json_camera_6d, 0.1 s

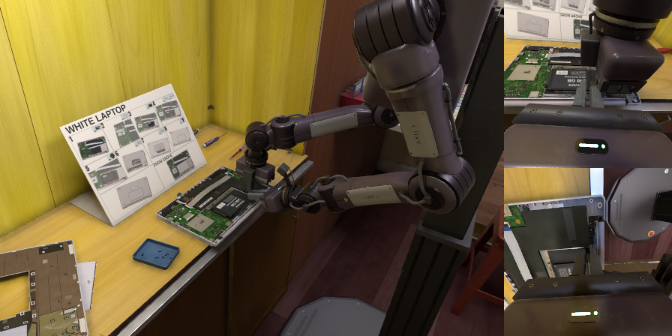R 5 86 1205, -5 85 53, 84 32 -43, 8. L 5 81 1160, -74 1 67, 61 -40 68, 7. Base. Camera 1501, 5 -84 -54
{"right": {"position": [0.005, 0.086, 1.205], "rotation": [0.537, -0.426, 0.728, 0.842, 0.323, -0.433], "gripper": 0.008}, "left": {"position": [0.005, 0.081, 1.160], "rotation": [-0.281, -0.915, -0.291, 0.608, -0.404, 0.683], "gripper": 0.007}, "base": [0.000, 0.000, 0.000]}

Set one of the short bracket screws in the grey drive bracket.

{"right": {"position": [0.005, 0.085, 1.204], "rotation": [0.537, -0.426, 0.728, 0.842, 0.323, -0.433], "gripper": 0.009}, "left": {"position": [0.005, 0.081, 1.161], "rotation": [-0.280, -0.915, -0.291, 0.608, -0.404, 0.684], "gripper": 0.009}, "base": [0.000, 0.000, 0.000]}
